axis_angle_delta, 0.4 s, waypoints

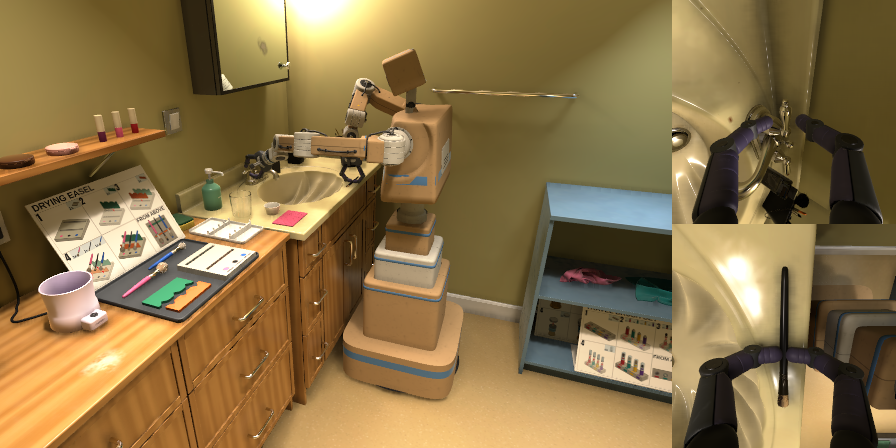R 305 -113 -4, 0 -12 -99, -100 5 0, 3, tips 0 -10 128, 0 10 128. L 716 96 80, 82 -28 -50, 52 -1 85, 26, tips 0 22 146, 0 -21 146. Base. Camera -307 1692 640, 33 -85 -41, -93 -36 -1

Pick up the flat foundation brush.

right position: 0.5 0.0 1.9; rotation: -0.80 0.46 0.40 0.2; gripper: 0.0; thumb: 0.0 0.8 -0.4; index: 0.0 -1.5 -0.9
left position: 0.0 0.0 0.0; gripper: 2.6; thumb: 0.0 0.0 0.0; index: 0.0 0.0 0.1
base: 0.0 0.0 0.0
